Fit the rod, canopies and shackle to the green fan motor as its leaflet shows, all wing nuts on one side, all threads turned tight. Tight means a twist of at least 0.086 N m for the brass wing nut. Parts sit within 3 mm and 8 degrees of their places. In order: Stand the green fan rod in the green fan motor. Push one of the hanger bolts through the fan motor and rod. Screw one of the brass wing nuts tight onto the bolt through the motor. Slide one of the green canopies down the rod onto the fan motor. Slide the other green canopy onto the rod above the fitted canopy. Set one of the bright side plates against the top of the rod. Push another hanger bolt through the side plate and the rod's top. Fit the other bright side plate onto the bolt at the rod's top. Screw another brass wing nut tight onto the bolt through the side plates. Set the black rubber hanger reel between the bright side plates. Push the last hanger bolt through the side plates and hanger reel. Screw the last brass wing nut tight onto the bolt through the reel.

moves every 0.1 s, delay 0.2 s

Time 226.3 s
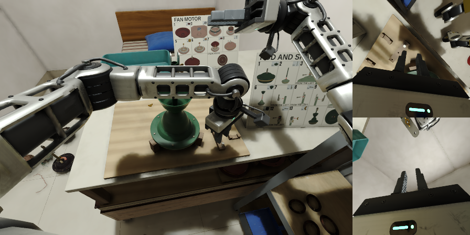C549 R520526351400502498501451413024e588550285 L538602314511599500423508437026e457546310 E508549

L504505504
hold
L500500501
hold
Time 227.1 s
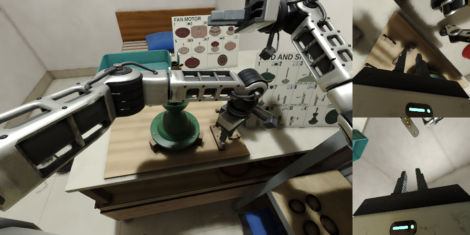C549 R520526351400502498501451413024e588550285 L543608318499600499422499438026e473545306 E508549

L500519500501497500500
L501510500
L500503500
hold
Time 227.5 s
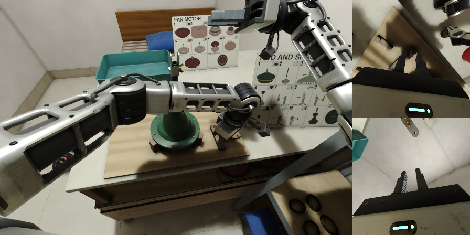C549 R520526351400502498501451413024e588550285 L543617318499600500425499434026e474550304 E508549

hold
L500500500500500500474
hold
hold
hold
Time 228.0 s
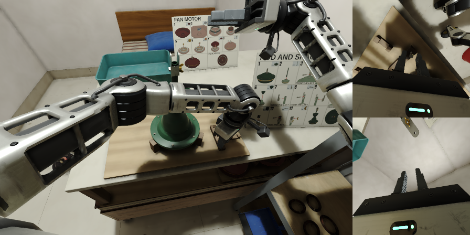C549 R520526351400502498501451413024e588550285 L543617318499600500425499434009e473550304 E508549

L500498499
L499486498500500499500
L496474496500499497500
L489468490498495493500
